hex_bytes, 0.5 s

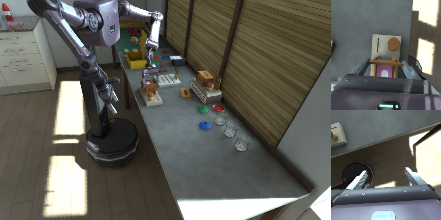R -251 688 909, 36 93 4, 12 0 -99, 110. L -66 773 1300, 10 95 -30, -95 0 -31, 93. Base. Camera 1691, 3 61 79, 100 -6 0

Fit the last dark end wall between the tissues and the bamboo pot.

8008008008008008000007E87FE8537FF7F97FD350800800800
